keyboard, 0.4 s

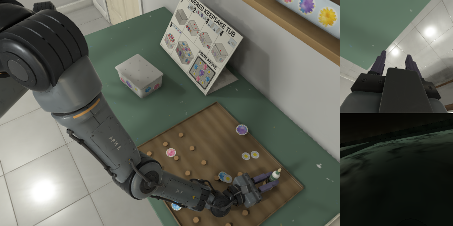R 334 856 344, 92 0 38, -38 1 92, 21. L -471 768 882, 0 100 1, -43 1 -90, 56. Base. Camera 923, -1 81 59, 100 1 0

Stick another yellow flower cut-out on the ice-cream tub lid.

R> a3 r60 w4 i1 q2 j4 x21
